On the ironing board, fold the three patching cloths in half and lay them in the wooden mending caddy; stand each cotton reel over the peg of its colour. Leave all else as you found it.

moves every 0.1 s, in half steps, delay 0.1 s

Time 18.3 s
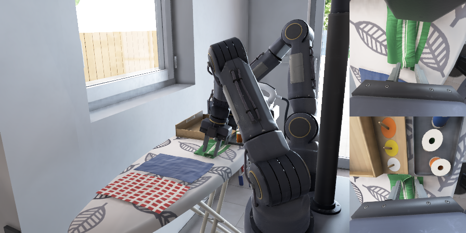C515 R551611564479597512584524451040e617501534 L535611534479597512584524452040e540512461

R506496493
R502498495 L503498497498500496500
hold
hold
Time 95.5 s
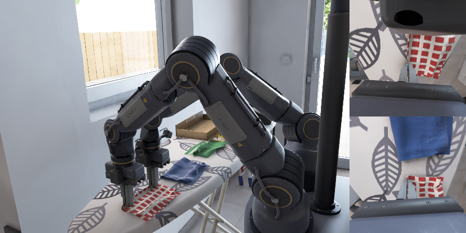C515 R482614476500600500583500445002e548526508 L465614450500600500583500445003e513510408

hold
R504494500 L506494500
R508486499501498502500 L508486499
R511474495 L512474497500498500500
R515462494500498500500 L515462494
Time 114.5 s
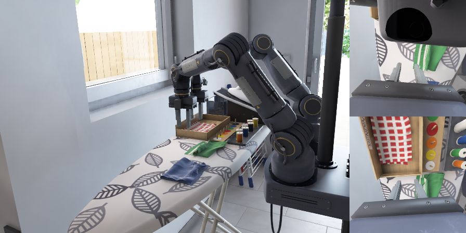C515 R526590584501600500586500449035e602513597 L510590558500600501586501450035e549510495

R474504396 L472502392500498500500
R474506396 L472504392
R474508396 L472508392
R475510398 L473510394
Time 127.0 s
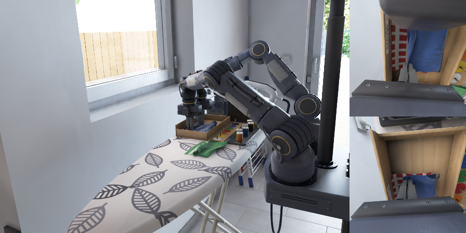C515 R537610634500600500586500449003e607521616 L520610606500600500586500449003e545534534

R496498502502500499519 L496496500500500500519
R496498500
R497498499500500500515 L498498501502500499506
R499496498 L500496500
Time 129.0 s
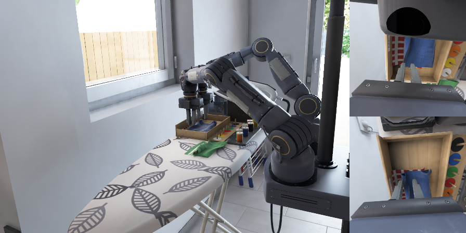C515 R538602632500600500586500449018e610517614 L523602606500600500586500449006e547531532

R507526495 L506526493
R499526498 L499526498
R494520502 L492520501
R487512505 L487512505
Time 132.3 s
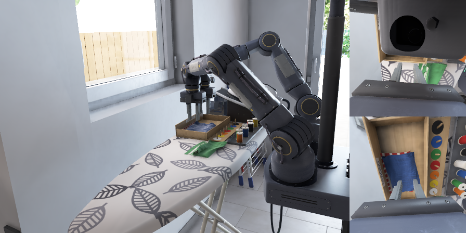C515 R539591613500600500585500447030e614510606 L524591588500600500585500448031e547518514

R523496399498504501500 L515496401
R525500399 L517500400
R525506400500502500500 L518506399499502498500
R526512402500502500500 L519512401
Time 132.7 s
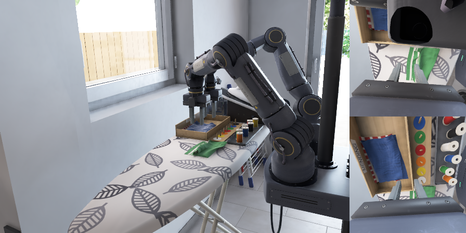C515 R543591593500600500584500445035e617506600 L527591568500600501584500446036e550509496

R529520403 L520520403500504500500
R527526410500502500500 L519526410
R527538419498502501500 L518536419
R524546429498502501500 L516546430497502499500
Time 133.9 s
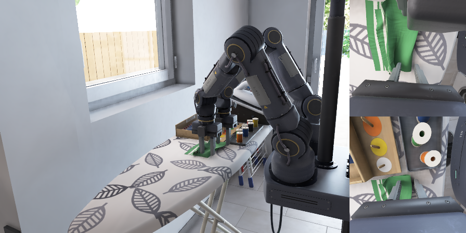C515 R553612561500600500581500442035e609506589 L533612536501600500582500442036e556505478

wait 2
R503500501 L503498501
L503498503
hold
R501498502
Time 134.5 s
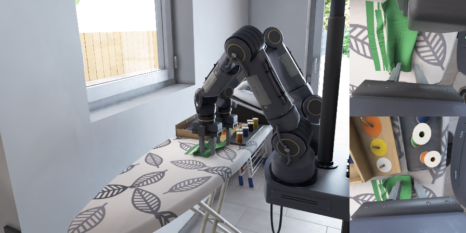C515 R553612561500600500581500442035e609506589 L533612536501600500582500442036e556505478

hold
hold
R502506499 L500506500
R502512499 L497514499498502501500
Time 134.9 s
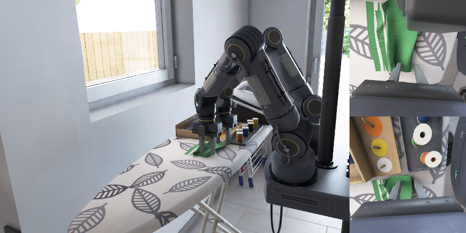C515 R553612561500600500581500442035e609506589 L533612536501600500582500442036e556505478

R502510499
hold
hold
R502500499500500500496 L503500501500500500495
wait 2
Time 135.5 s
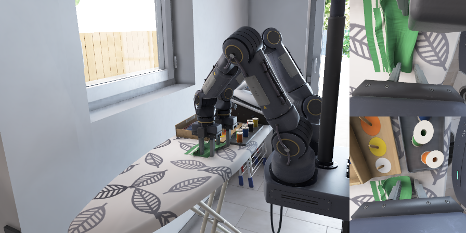C515 R553614561500600500581500442035e608507589 L532614536500600500581500442035e555506479

R503498501
hold
hold
R502500499500500500495 L502500499500500500496
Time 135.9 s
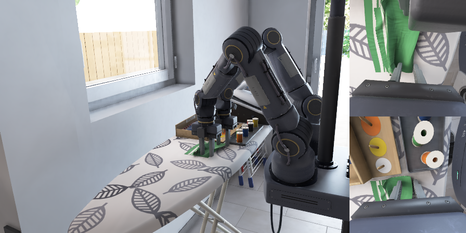C515 R553614561500600500581500442031e608507589 L532614536500600500581500442030e555506479

R500500500 L500500500
R499498503500500500495 L499500503500500500495
R497498503 L497500503
R497500503500500500496 L497500503500500500495
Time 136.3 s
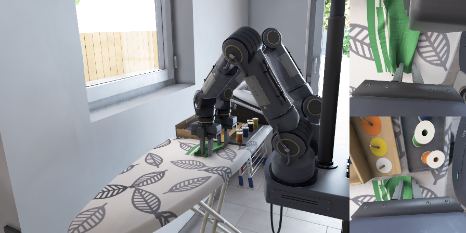C515 R552614561500600500581500442021e608507589 L532614536500600500581500442022e554506480

R497500503
R497500503500500500496 L499500503500500500496
R497498503 L497500503
R497500503500500500496 L497502503500500500496
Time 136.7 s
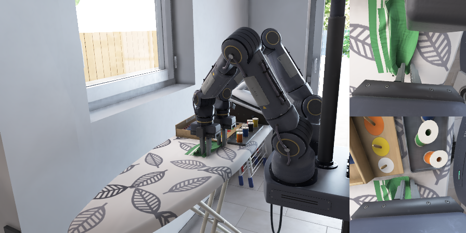C515 R551614562500600500581500442013e607507589 L531614537500600500581500442013e554506480

L497500503
R499500503500500500495 L497500503500500500495
R497498503 L497502503
R497498503 L497500503
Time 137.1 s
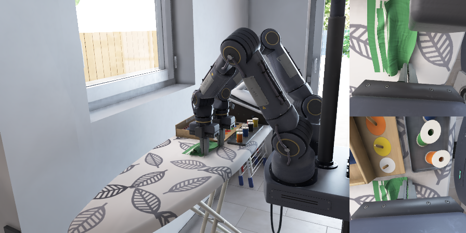C515 R551614562500600500581500442002e607508590 L530614538500600500581499442003e553507481

R497498503 L497500503
R497500503
hold
hold
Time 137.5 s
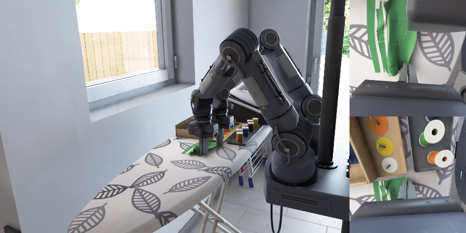C515 R550614563500600500581500442002e606508590 L530614538501600499581499442003e553507481

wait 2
R500492500 L498494501501498502500
R496484502498498501500 L494486502
R490470502 L490472502501496502500
R484460504500496500500 L486460504500496500500
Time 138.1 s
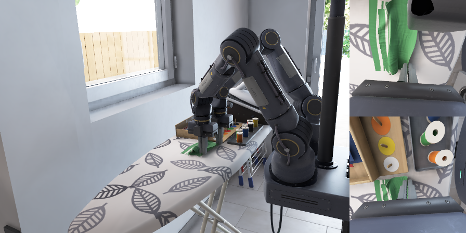C515 R549612563500600499582500443002e607508590 L529612538500600500582500442003e553507481

R477448507 L481450506500496500500
R474440511500496500500 L476442510
R471436514 L477438512500498500500
R470432517500498500500 L477434512500496500500
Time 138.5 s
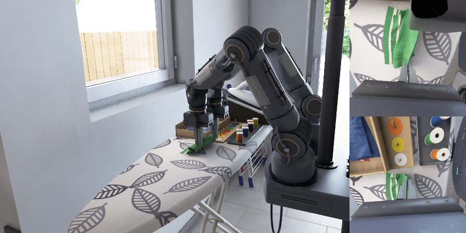C515 R544601565500600499583500445002e609507591 L524602540500600500583500444003e555505479

R467430518500498500500 L476430515
R467432520500496500500 L476432515500496500500
R468436522 L477434516
R470440521501496502500 L478440516500496500500
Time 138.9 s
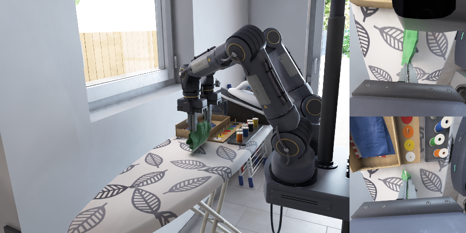C515 R537587569500600499584499446002e609507592 L519588543500600500585500447003e557505478

R475448519 L482448514
R479456517500496500500 L486454512501496502500
R486470512 L491466510
R490480508500498500500 L494478507500496500500
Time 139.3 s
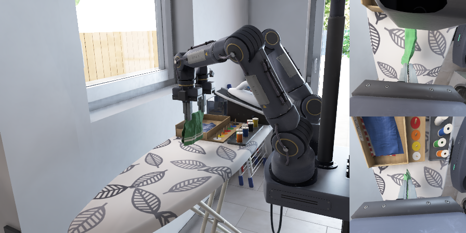C515 R531577573500600499586500448002e607508592 L515578546500600500586501448003e556505480

L497490503500498500500
hold
hold
R502498499
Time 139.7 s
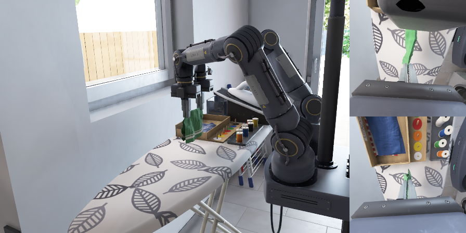C515 R530576574500600499586500449002e606509592 L514576546500600500586501449003e556505481

hold
hold
hold
L504500498
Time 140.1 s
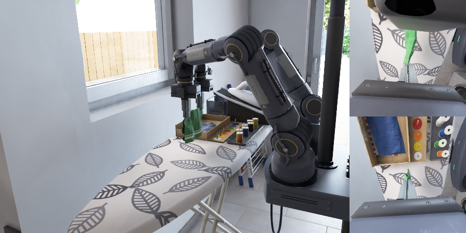C515 R530576574500600499586500449002e606509592 L514576546500600500586501449003e556505481

hold
hold
hold
R507498506500498500500 L505496507
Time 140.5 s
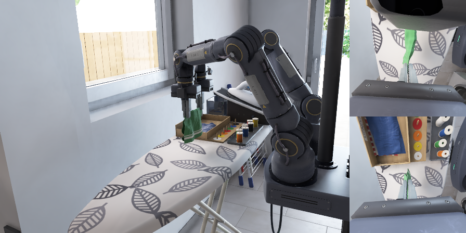C515 R530576574500600499586500449002e606509592 L514576546500600500586501449003e556505480

R511496515 L509494516
R514492529 L516492528
R519492540 L521492539
R526490552 L526490552
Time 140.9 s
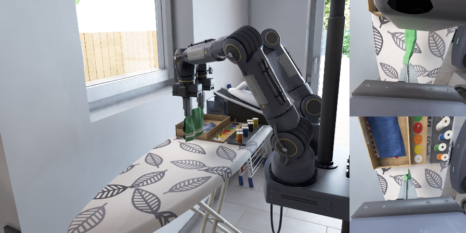C515 R532575578500600499586500449002e608508593 L516575550500600500586501449003e556505482

R530490561502500499500 L530490561
R533492569 L533490569
R538494575 L537492573
R539496577 L539496577500500500500
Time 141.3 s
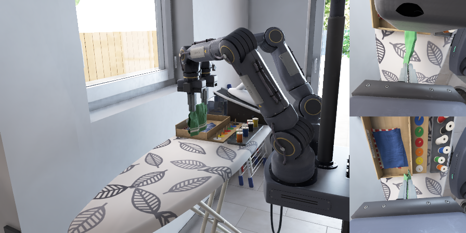C515 R538573590500600500586500449002e614506597 L522574563500600500586500449003e554506490

R541498578 L542498580
R541502578 L541502578
R542504574 L541504572
R538506569 L539508568
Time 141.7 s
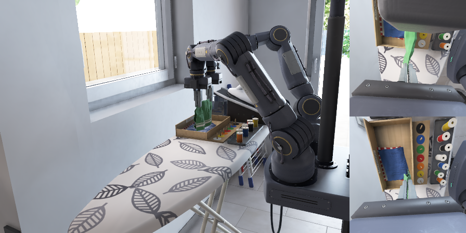C515 R546574606500600500586500449002e623505602 L530574579500600500586500449003e553509502

R534506561 L536508561
R531508552502498499500 L530508550
R527508543 L527508543
R519506529 L519506529
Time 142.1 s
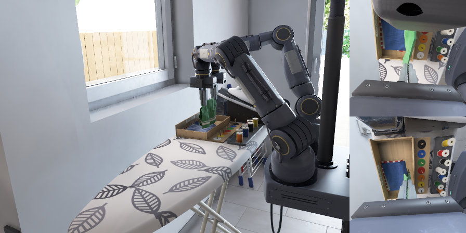C515 R552575619500600500586500450002e628505605 L536575591500600500586500449003e554513513

R513504516 L512506519
R507506506 L507508506
R503512501 L503512501
R502516499 L501516497
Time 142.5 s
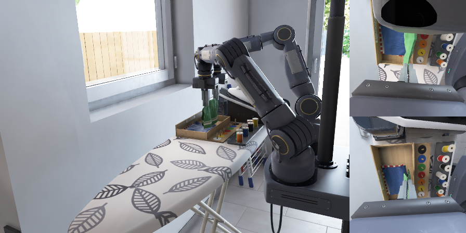C515 R555577622500600500586500450002e630505606 L539577595500600500586500449003e554514518

R501522497 L501522497
R501526497 L500526496
R499530498 L497528499
R496530500 L496532500
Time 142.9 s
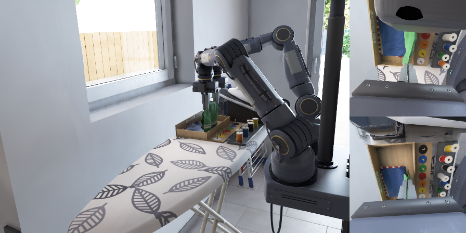C515 R555582622500600500586500450002e630505607 L539582595500600500586500449003e554515518

R493532503 L493532503
R485536506 L485536506
R477540512 L479540511
R469544515 L470544517
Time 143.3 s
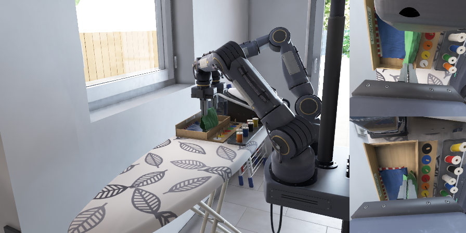C515 R552589624500600500586500450002e626507608 L536589596500600500586500449003e552517520

R467544518 L467546518
R467544518 L467544518500500500500
R465544519 L467544518
R467542518 L467542518
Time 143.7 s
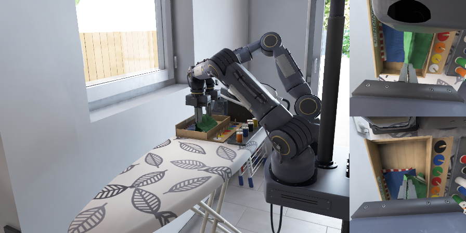C515 R545599628500600500586500450002e618512611 L529599600500600500586500449003e549523525

R470538517 L469538515
R475530513 L475530513
R479524511 L479526511
R484518509 L484520509
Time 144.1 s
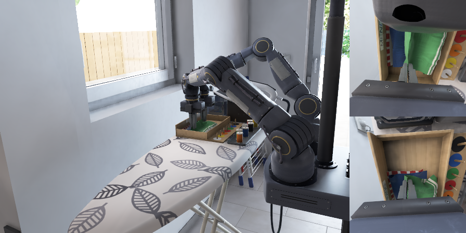C515 R539606631500600500586500450002e610517614 L523606604500600500586500449003e546530530

R491516504 L491516504
R496508500 L496508500
hold
hold
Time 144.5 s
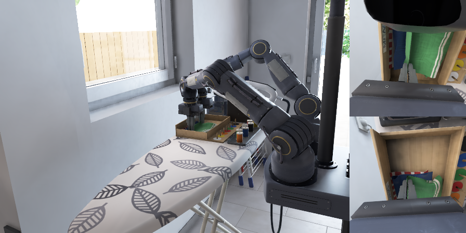C515 R537609633500600501586500450002e608520615 L521609605500600500586500449003e545533532

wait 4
L501496497
hold
L501498497
hold
hold
R502500499 L498494501
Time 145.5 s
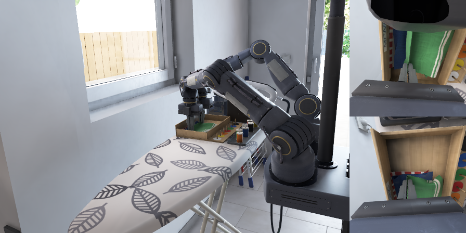C515 R537609633500600501586500450002e607520615 L521609605500600500586500449003e545533532

R500496500498500501500 L494488502
R496496500 L493488503
R494496500500500500510 L493494503500500500510
R494498500 L494496502
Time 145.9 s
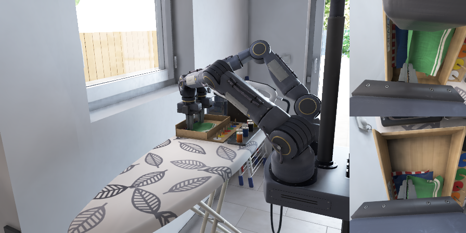C515 R536608633500600500586500450002e607520615 L520608606500600500586500449003e545533532

R496498502500500500520 L496498502500500500520
hold
R500498500500500500526 L499500498500500500506
R499498498 L499498498
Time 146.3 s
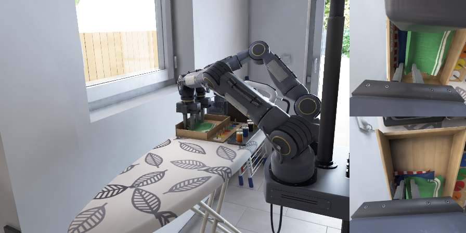C515 R535608634500600500586500450022e606521615 L519608606500600500586500449028e545534533

R497496499 L497496499
hold
R501494497 L501494497
R503486497 L503486497
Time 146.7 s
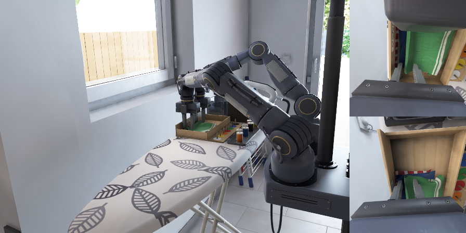C515 R535608634500600500586500450028e606521615 L518607606500600500586500449029e545535534

R505474496 L505476496
R510464494 L510464494
R513460490 L513460490
R511470491 L512470493
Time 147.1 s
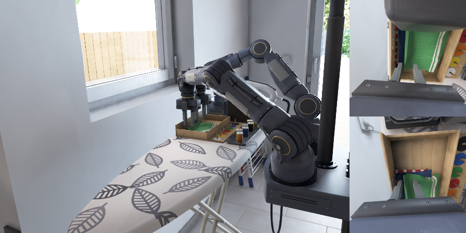C515 R536603633500600500586500450028e608519615 L519602606500600500586500449029e545533533

R505488496 L507488495
hold
hold
hold
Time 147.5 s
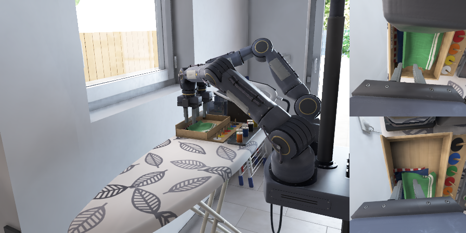C515 R537600633500600500586500450028e609518614 L520600605500600500586500449029e546531532

hold
R503498497
R502498495
hold
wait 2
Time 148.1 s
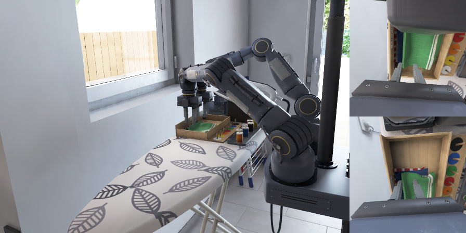C515 R537600632500600500586500450028e610518614 L520600605500600500586500449029e546531532

R507500491500502500472 L512504497500500500472
R512504482 L522512495
R514512481 L525520492
R512522486 L518526490
R508530492 L508530494
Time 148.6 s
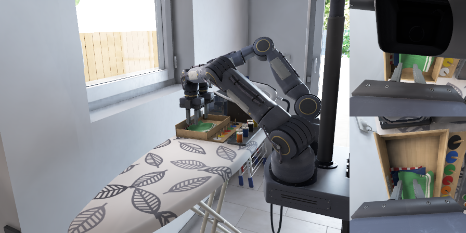C515 R539601630500600500586500449027e611516613 L524602605500600500586500449029e547530531

R503532497 L503532497
R496524502 L494524502
R492514506 L489514505
R486504508 L485504506
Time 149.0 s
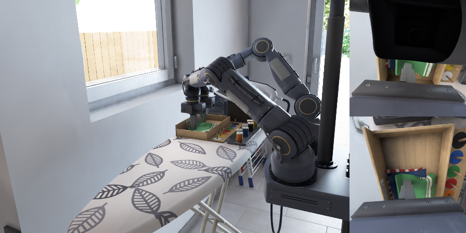C515 R539607629500600500586499449000e609518614 L524608605500600500586500449000e546531531

R482500510 L483500507
R482500508 L482500508
R482500508 L482500510
R483498507 L484500509
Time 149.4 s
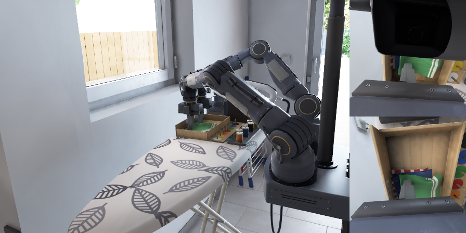C515 R536608632500600500586499449000e606520615 L521609607500600500586500449000e545534534

R485498506 L485498506
R491498504 L489500505
R494496502 L494496502
R500488500 L499486498
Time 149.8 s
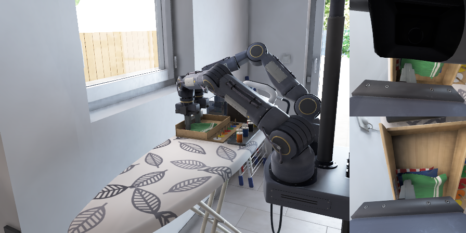C515 R532608633500600500586500449000e604523615 L518609608500600500586500449000e545537536

R503474497 L505474496
R510456492 L510456494
R517442489503500501510 L517442489503500501510
R528430484 L527430482
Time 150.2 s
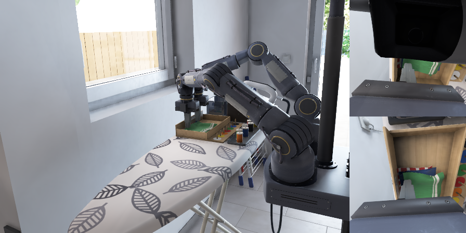C515 R533604633500600499586500449000e605521614 L518605608500600500586500449000e546536535

R533428480500500500500 L532428478500500500500
R523452484 L524452485
hold
hold
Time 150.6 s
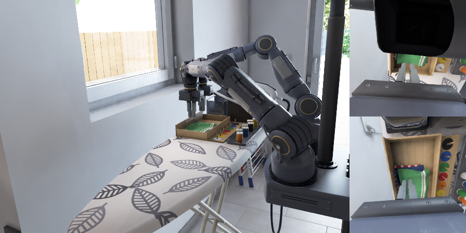C515 R538591630499600500586501449010e612514612 L523592605500600500586500449010e549528531

hold
hold
hold
hold
R510464498500500500504 L512496488502500499505
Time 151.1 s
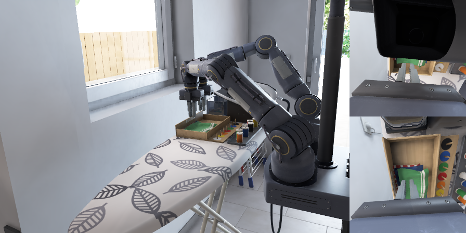C515 R538591630500600500586500449010e612515612 L523592605500600500586500449010e549528531

R520428496500500500508 L526492480506500498509e494478470
R531404496 L539488473506500498500e496470458
R537406495500500500505 L544488471506500498513
R545408499 L548488469506500498500
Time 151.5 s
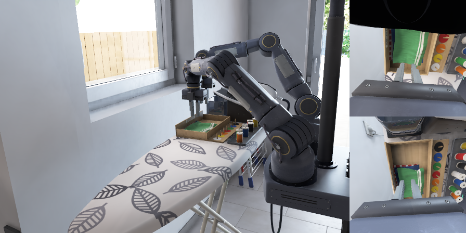C515 R541580630500600500586500449018e617511610 L528591602501600502586500449019e548524526

R554410499500500500504 L554488469505500496504
R565414499 L562488467505500496500
R574414501502500499504 L569488467505500496505
R582422505 L571488468506500498500
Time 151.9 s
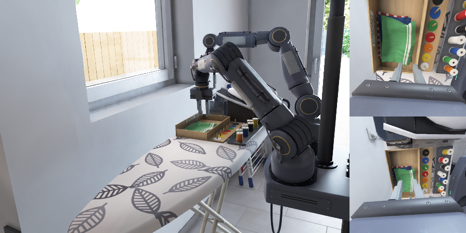C515 R552562630499600500586500449027e627506607 L538589596503600506586500449028e550516517

R588430509500500500504 L575488471505500496505
R593440511 L579490476507500495500
R594448513499500498504 L581494481505500496504
R596456516 L581496486505500496500
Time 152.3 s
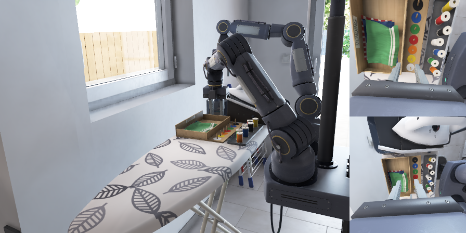C515 R569547632499600500586501449035e642502604 L553587591506599510586500449038e555510509

R599462519499500498505 L583500491506500498500
R595472519 L582502498506500498500
R591476520500498500504 L582508505505502496500
R585482523 L574512512505500496500
